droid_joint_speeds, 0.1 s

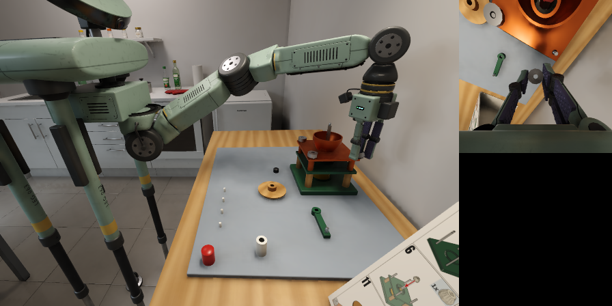R joints -15 123 111 50 52 97 -150, 849 -108 176, 0 0 -100, 87 49 0, 26. Torso joints 611. Base. Camera 551 -617 429, -7 89 -45, 100 6 -4

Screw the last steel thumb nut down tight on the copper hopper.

[-0.11, -0.35, -0.47, 0.53, 0.48, -0.17, -0.08, 0.85, 0.010, 0.000, 0.000, 0.00]
